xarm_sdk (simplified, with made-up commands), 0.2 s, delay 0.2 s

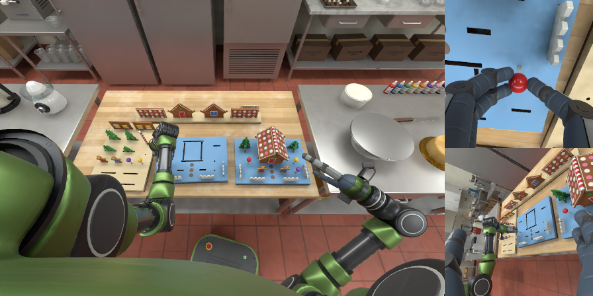R 416 -192 1269, 57 74 -36, 22 -56 -80, 126, tips 0 -75 146, 12 74 147, -12 74 147. L 466 421 931, 1 -3 -100, -28 96 -3, 15, tips 0 18 144, 12 -14 146, -12 -14 146. Base. Camera 98 18 1795, 50 13 -86, 26 -97 0
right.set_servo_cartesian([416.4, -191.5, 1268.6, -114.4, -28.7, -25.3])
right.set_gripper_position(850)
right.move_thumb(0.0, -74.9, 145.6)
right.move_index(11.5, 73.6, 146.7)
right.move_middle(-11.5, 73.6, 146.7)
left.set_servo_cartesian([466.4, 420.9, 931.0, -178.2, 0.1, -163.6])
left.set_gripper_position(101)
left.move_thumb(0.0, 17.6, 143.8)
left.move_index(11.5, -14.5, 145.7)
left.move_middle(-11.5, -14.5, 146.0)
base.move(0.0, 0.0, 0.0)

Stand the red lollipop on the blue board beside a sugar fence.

right.set_servo_cartesian([416.3, -191.7, 1268.6, -114.5, -28.7, -25.2])
right.move_thumb(0.0, -74.8, 145.6)
left.set_servo_cartesian([466.4, 421.0, 921.8, -178.2, 0.1, -163.6])
left.set_gripper_position(3)
left.move_thumb(0.0, 4.2, 138.2)
left.move_index(11.5, -4.4, 141.7)
left.move_middle(-11.5, -3.4, 141.7)
